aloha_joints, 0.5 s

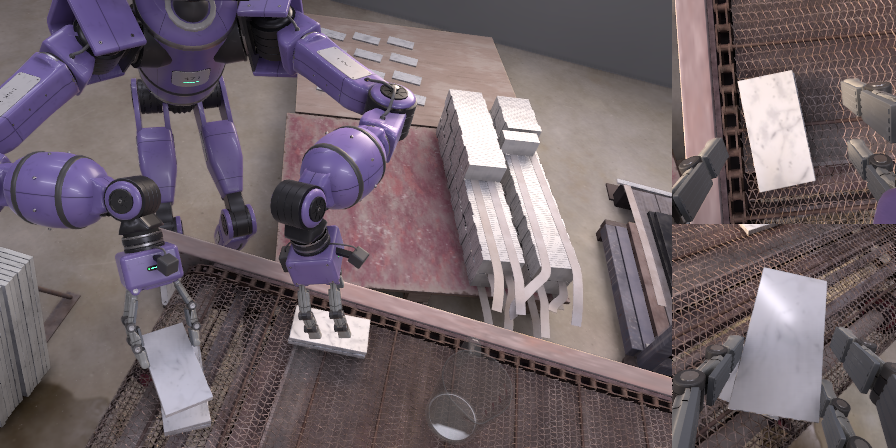R joints 90 69 -46 111 -134 74 53, 744 -156 108, 69 6 -72, 14 -99 6, 75. L joints 119 53 -71 81 -111 99 115, 748 140 109, 24 29 -93, 88 -47 8, 107. Torso joints 265. Camera 1232 -157 942, -60 33 -73, 34 93 14
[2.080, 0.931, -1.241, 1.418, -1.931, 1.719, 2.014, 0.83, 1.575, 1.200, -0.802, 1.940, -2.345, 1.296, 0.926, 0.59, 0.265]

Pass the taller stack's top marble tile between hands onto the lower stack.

[2.046, 0.911, -1.284, 1.379, -1.960, 1.726, 1.988, 0.83, 1.558, 1.121, -0.811, 1.922, -2.441, 1.387, 1.112, 0.48, 0.265]
